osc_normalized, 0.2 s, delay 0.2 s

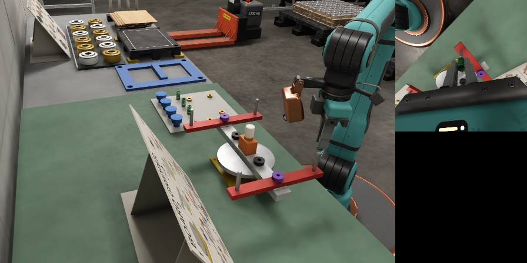R 389 208 181, 0 0 -100, 46 89 0, 16. Base. Camera 942 716 632, -34 -77 -54, -92 38 4

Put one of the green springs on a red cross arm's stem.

[-0.001, 0.003, -0.045, 0.000, 0.000, 0.000, 0.79, 0.000, 0.000, 0.000]
